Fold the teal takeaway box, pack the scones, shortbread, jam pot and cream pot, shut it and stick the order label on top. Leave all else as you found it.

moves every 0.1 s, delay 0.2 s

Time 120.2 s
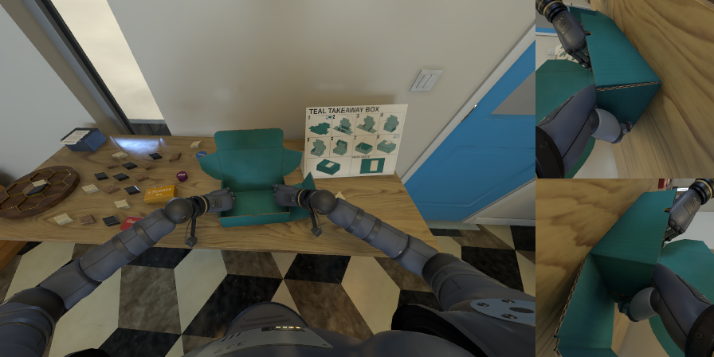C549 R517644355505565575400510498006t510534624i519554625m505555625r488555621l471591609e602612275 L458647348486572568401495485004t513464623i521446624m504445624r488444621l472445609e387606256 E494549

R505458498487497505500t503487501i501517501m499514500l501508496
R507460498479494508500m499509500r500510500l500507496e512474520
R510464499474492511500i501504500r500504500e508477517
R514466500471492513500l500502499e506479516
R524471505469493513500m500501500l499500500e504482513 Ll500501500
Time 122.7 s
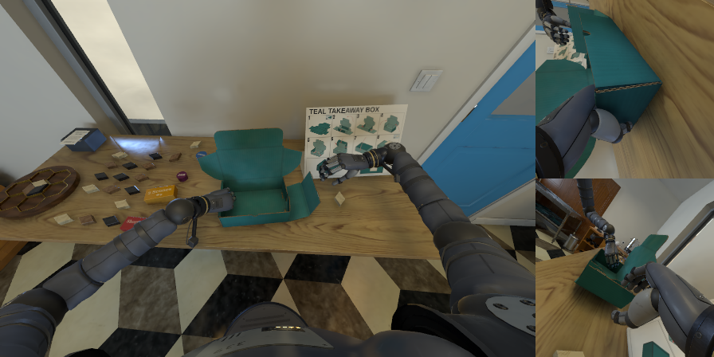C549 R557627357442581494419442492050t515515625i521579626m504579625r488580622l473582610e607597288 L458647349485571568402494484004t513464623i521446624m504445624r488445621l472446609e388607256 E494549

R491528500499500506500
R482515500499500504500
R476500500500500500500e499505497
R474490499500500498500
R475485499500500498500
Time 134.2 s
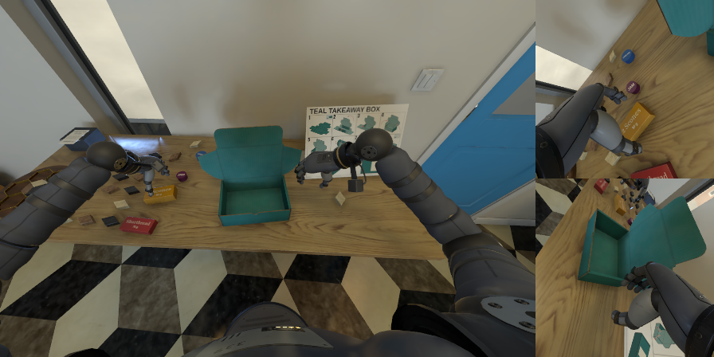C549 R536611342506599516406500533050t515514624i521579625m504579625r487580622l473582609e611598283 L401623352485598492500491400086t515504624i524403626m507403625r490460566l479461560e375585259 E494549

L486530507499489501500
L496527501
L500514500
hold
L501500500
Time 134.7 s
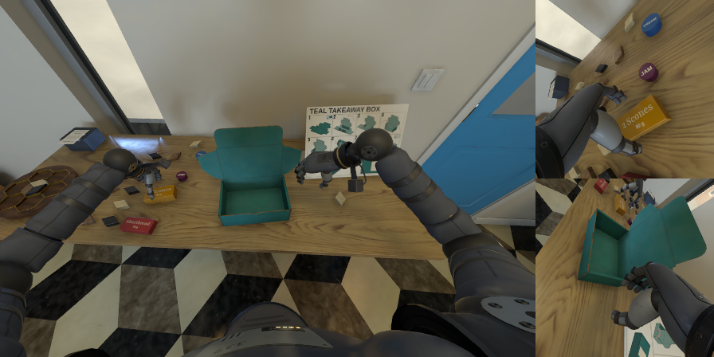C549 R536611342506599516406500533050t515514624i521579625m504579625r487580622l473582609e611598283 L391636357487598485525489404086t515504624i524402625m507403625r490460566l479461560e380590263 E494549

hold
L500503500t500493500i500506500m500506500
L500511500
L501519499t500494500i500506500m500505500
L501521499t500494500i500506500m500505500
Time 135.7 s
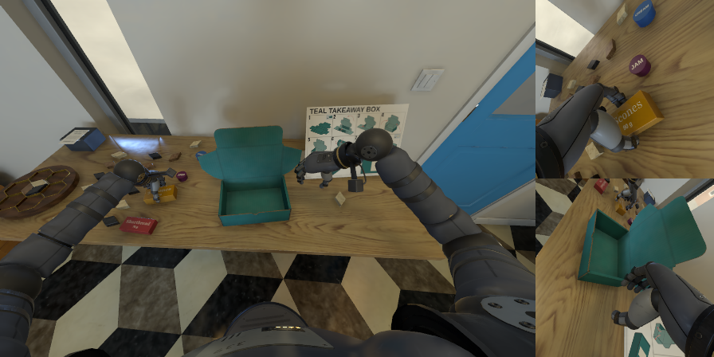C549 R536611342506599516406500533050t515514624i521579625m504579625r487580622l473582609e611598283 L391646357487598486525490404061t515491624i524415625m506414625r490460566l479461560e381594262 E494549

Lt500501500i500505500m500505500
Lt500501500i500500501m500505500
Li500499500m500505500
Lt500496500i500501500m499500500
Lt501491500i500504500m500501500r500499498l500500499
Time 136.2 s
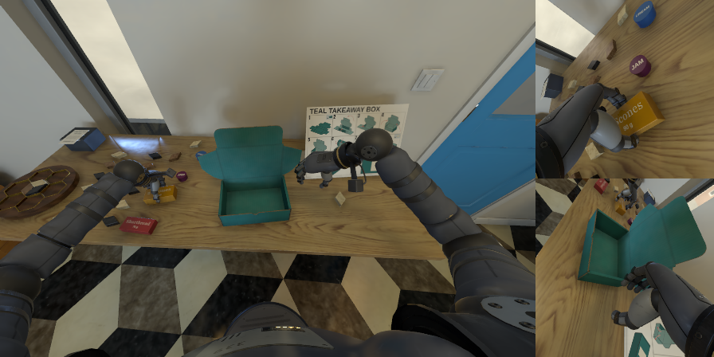C549 R536611342506599516406500533050t515514624i521579625m504579625r487580622l473582609e611598283 L391646357487598486525490404055t515490624i524420626m506421625r490460566l479461560e381594262 E494549

Lt501487499i499506499m500503499r500500497l500500497
Lt500488499i499506499m500505499r500500497l501500497
L500493500t500488499i499507499m500507499r500500497
L500475500r500500497l501499497e494488502
L500460500r500500497
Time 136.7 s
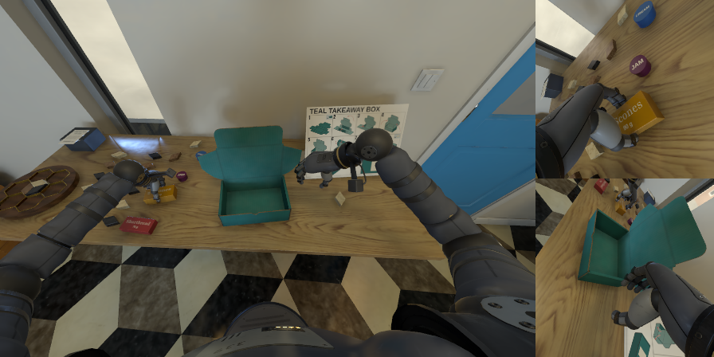C549 R536611342506599516406500533050t515514624i521579625m504579625r487580622l473582609e611598283 L391645357487598486525490404052t515487624i524421625m506421625r490460563l479461557e381594262 E494549

L501455500r500500497l500500498
L501463500r500499497l500500498
L500480500
Lr500499498l500499498
hold
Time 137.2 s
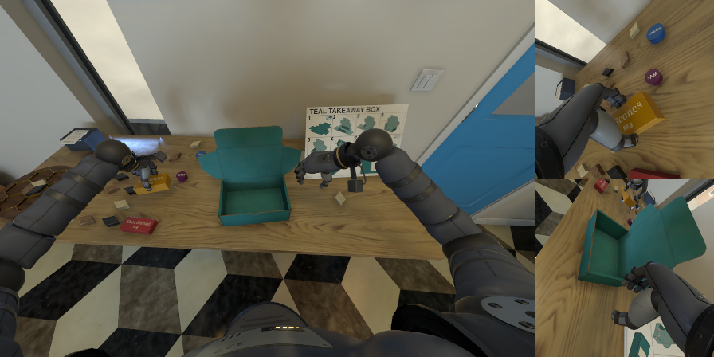C549 R536612342506599516406500533050t515514624i521579625m504579625r487580622l473582609e611598283 L391627357487598487525490404052t515488624i524421625m506421625r490460559l479460553e378587264 E494549

hold
L516498494500509500500t500488499r500499499l500499499
L533496488500519500500
L545494483500526500500
L552494480500530500500r499499499
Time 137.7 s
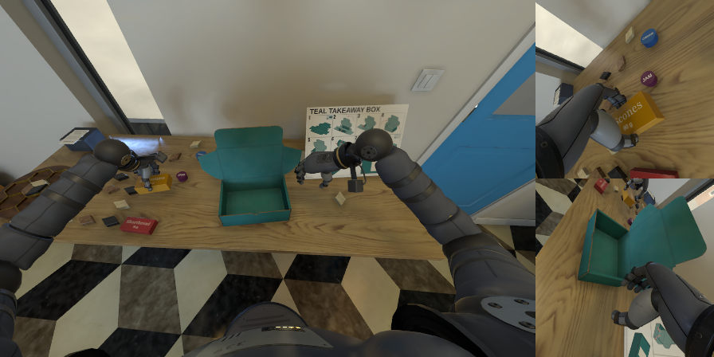C549 R536612342506599516406500533050t515514624i521579625m504579625r487580622l473582609e611598282 L396626355485598488516490402052t515488624i524421625m506421625r490459557l478459552e378587263 E494549

L554494479500531500500
L554493480499532499500
L554493480499532499500
L554494480500532500500
L553494482500532500500
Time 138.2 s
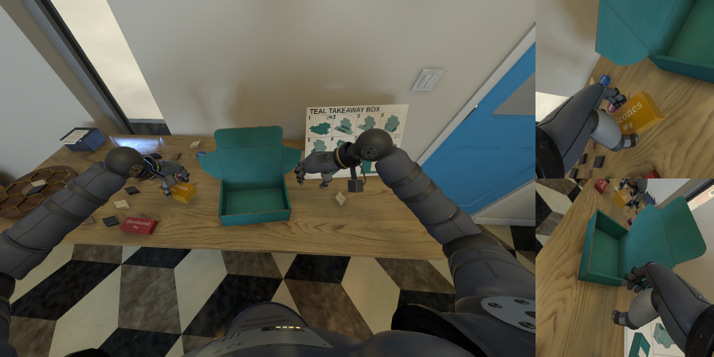C549 R536612342506599516406500533050t515514624i521579625m504579625r487580622l473582609e611598283 L424623345481598497460490409052t515488624i524421625m506421625r490458556l478458551e377587260 E494549

L551494486500532499500
L548495492499532499500
L544496499499532500500
L540497507500532500500
L536498513500531499500
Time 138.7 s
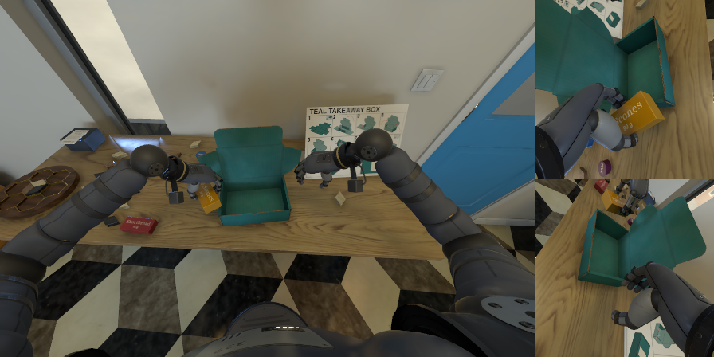C549 R536612342506599516406500533050t515514624i521579625m504579625r487580622l473582609e611598283 L452620338483598509415489449052t515488624i524421625m506421625r490458556l478458551e382589269 E494549

L533499518500531499500
L530502521500531500500
L523513517500524500500
L515527511500515500500
L506537505501507500500
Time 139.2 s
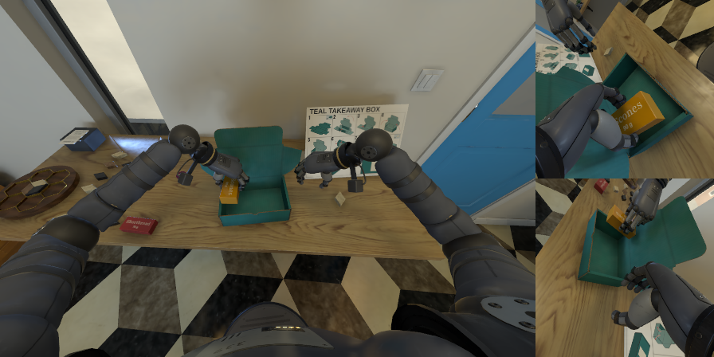C549 R536612342506599516406500533050t515514624i521579625m504579625r487580622l473582609e611598283 L470621347490598516401490504052t514488624i524421625m506421625r490458556l478458551e398589286 E494549

L500539501501502499500
L499533499e501510494
L500524499
L500518500
L500516500
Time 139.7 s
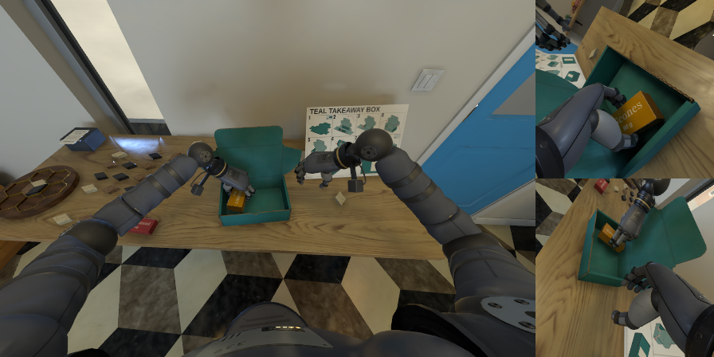C549 R536612342506599516406500533050t515514624i521579625m504579625r487580622l473582609e611598283 L473639349493598517401490514052t514488624i524421625m506421625r490458556l478458551e404595287 E494549

L500509500
hold
hold
hold
hold
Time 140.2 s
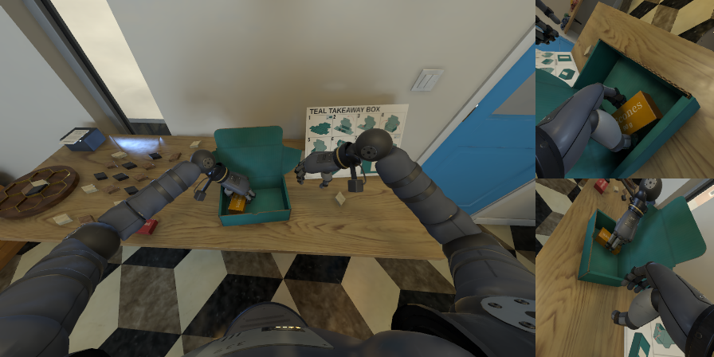C549 R536612342506599516406500533050t515514624i521579625m504579625r487580622l473582609e611598283 L473644349493598517401490514052t514488624i524421625m506421625r490458556l478458551e405597286 E494549

hold
L499499499
hold
L500499500
hold
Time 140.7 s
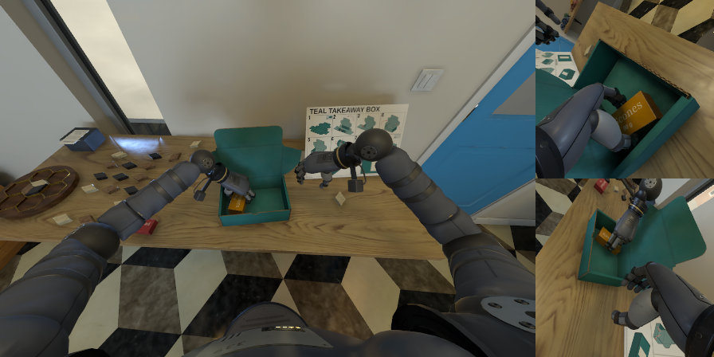C549 R536612342506599516406500533050t515514624i521579625m504579625r487580622l473582609e611598283 L473644349493598518401490514052t514488624i524421625m506421625r490458556l478458551e405597285 E494549

hold
Lt501491500i500505500m500505499r500499500
Lt500497500i500502500m500502500r500499500
Lt500501500i500499500m500499500r500501500
Lt500502500i500498500m500498500r500501500
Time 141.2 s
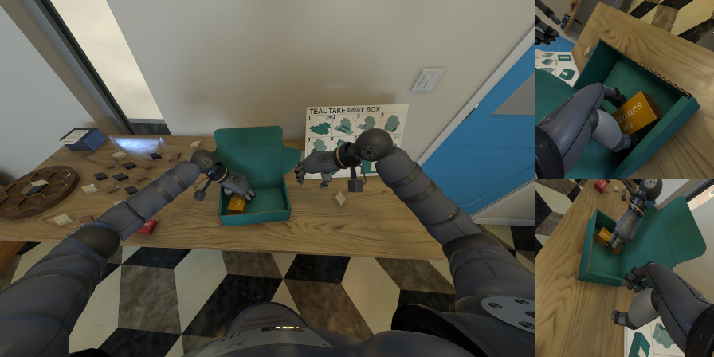C549 R536612342506599516406500533050t515514624i521579625m504579625r487580622l473582609e611598283 L473644349493598518401490514052t515488624i524421626m506421625r490457556l478458551e405597286 E494549

Lt500503500i500496500m500496500
Lt500504500i500496500m500496500
Lt500503500i500496500m500495500r500500503l501502502
Lt500501500i500497500r500501504l500501503
L500498500r500501507l500502506
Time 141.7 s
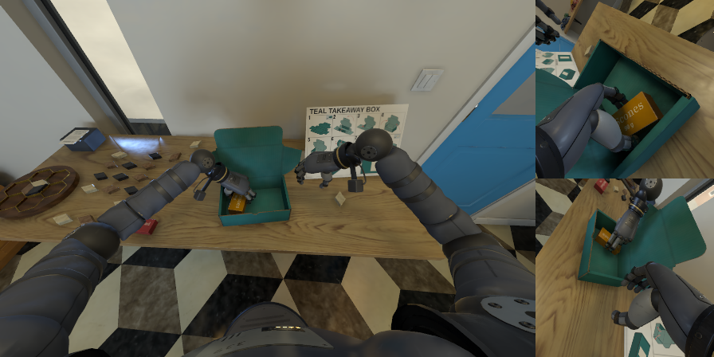C549 R536612342506599516406500533050t515514624i521579625m504579625r487580622l473582609e611598283 L473644349493598518401490514061t514493624i524417626m506416626r490458556l478458551e405597286 E494549

L500485500
L500470500r500500504l500500503
L499460499r500500502l501500502
L500456499t501499500r500500502
L500459500
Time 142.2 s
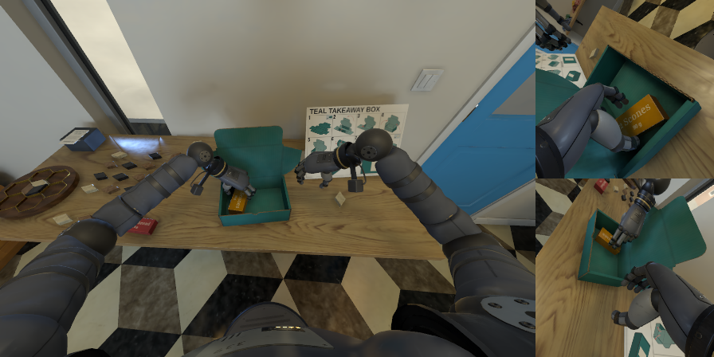C549 R536612342506599516406500533050t515514624i521579625m504579625r487580622l473582609e611598283 L473635349493598518401490514064t514493624i524414626m506414626r490459564l478460558e404595287 E494549

L500467500l500500501
L500481500
hold
hold
hold
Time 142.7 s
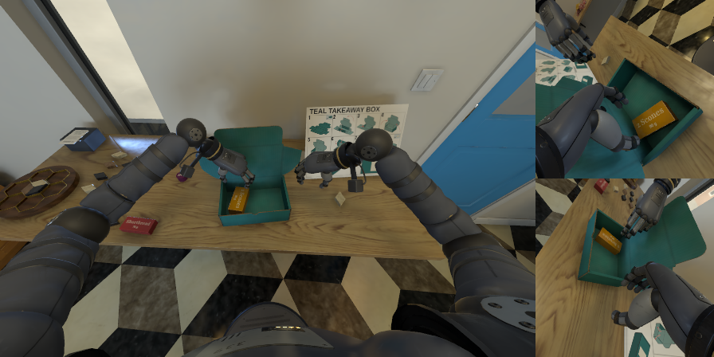C549 R536612342506599516406500533050t515514624i521579625m504579625r487580622l473582609e611598283 L473619349493598518401490514063t515492624i524414626m506414626r490459566l478461560e402588290 E494549

hold
hold
L500501500
hold
hold
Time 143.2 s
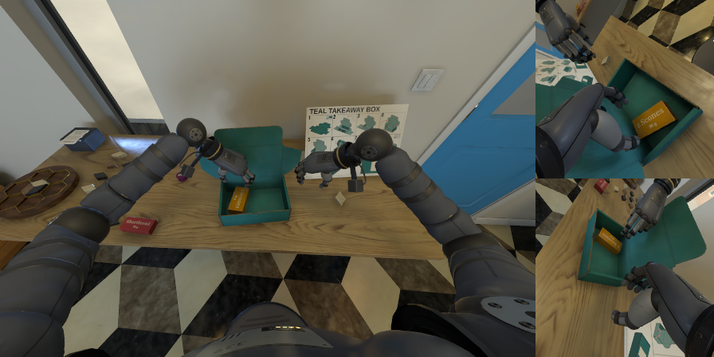C549 R536612342506599516406500533050t515514624i521579625m504579625r487580622l473582609e611598283 L473619349493598518401490514063t515492624i524414626m506414626r490459566l478461560e403588290 E494549

hold
L483500494501491499500t500508500i500492500m500492500
L464501489502481498500
L448502484504474498500
L440502481504470497500
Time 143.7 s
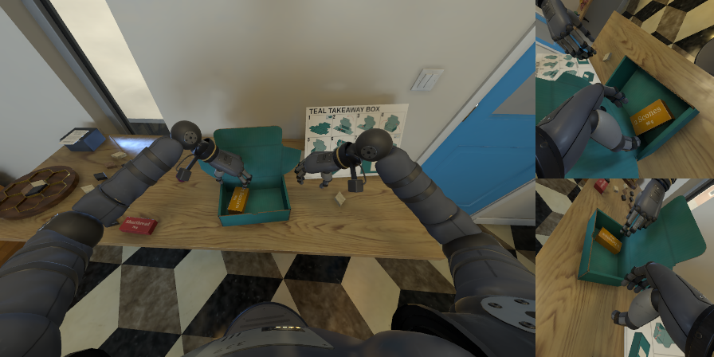C549 R536612342505599516406500533050t515514624i521579625m504579625r487580622l473582609e610598282 L467619347492598518401491504072t515496625i524410626m506409626r490459566l478461560e399588288 E494549

L438502480504469497500
L439503481504469498500
L440505482504468498500
L440507482505468498500e469472441
L439508481505469499500e475465446
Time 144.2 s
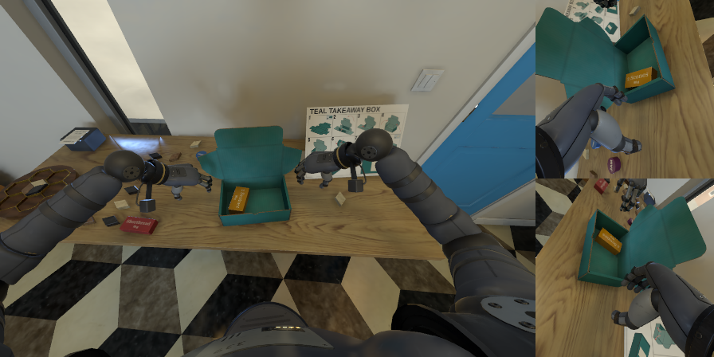C549 R536612342506599516406500533050t515514624i521579625m504579625r487580622l473582609e611598283 L435621338486597519414498449079t515500624i524407626m506406626r490459566l478461560e376586259 E494549

L439509481505469500500e482463453
L440511482505468501500e487461461
L442513483505469501500
L448518485504472500500
L456524488503477500500
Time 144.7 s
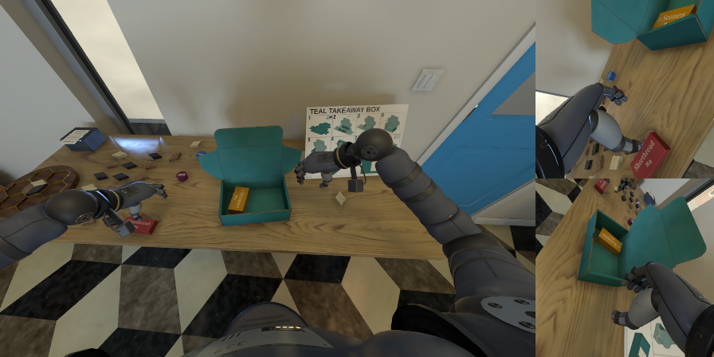C549 R536611342506599516406500533050t515514624i521579625m504579625r487580622l473582609e611598283 L402626327475595517458506409079t515500624i524407626m506406626r490459566l478461560e363568231 E494549

L473530493502486501500
L490531497501494501500
L499520499
hold
L501500500
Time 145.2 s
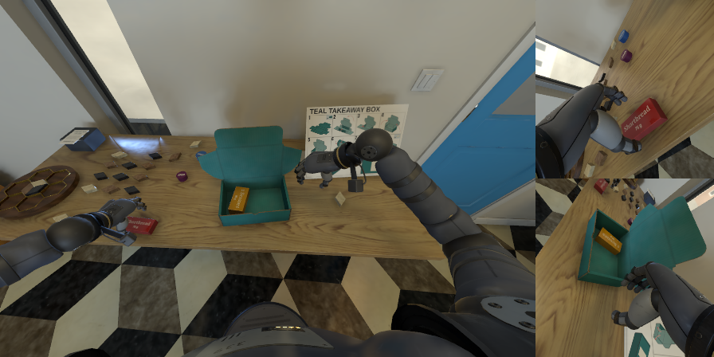C549 R536611342506599516406500533050t515514624i521579625m504579625r487580622l473582609e611598283 L386640322471595514485510402079t515500624i524407626m506406626r490459566l478461560e363563226 E494549

hold
L500501500t500496500i500503500m500504500
L500509501t500495500i500504500
L500518501500501500500t500495500i500504500m500505500
L500520501t500495500i500504500m500505500
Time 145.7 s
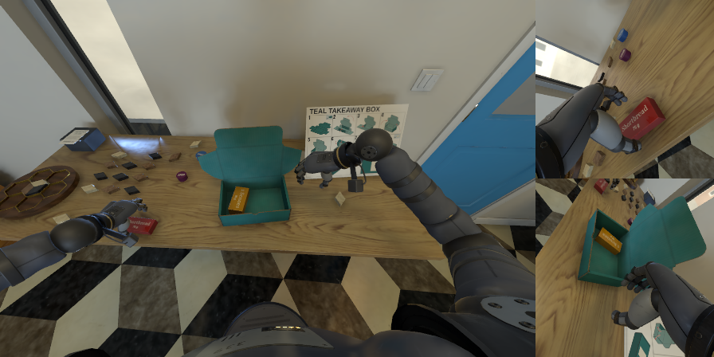C549 R536611342506599516406500533050t515514624i521579625m504579625r487580622l473582609e611598283 L386641323470594514485510402075t515498624i524408626m506408626r490459566l478461560e363564226 E494549

L500518500t500496500i500504500m500505500
L500511500t500496500i500504500m500505500
Lt500496500i500504500m500505500
Lt501495500i500504500m500505500
Li500505500m500505500
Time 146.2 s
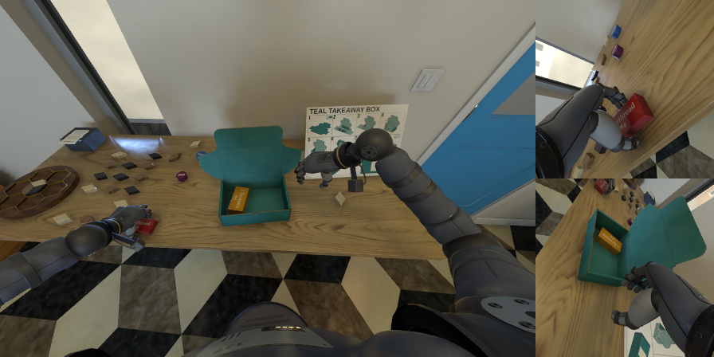C549 R536611342506599516406500533050t515514624i521579625m504579625r487580622l473582609e611598283 L386649323470595514484510402063t514493624i524415626m506416626r490459566l478461560e364571227 E494549

Lt501495500i500505500m500505500
Lt501495500i500505500m500506500
Lt501495500i500505500m500506500
R500500500 Lt501495501i500505500m500506500
Lt501495501i500505500m500501500
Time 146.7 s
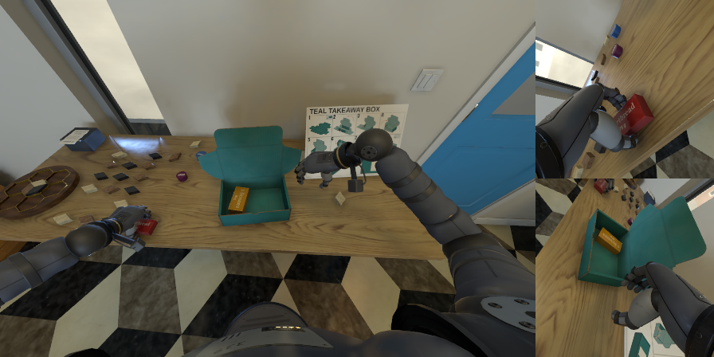C549 R536611342506599516406500533050t515514624i521579625m504579625r487580622l473582609e611598283 L386649323470595514485509402051t514489624i524422626m506424626r490459566l478461560e364571227 E494549

Lt501499500i500506500
Lt502498500i500501500m500503499
Lt502493499i499502499m500506498r500500499l501500499
Lt502488499i499504499m500506498r500500497l501500497
L499499500t502486499i499505499
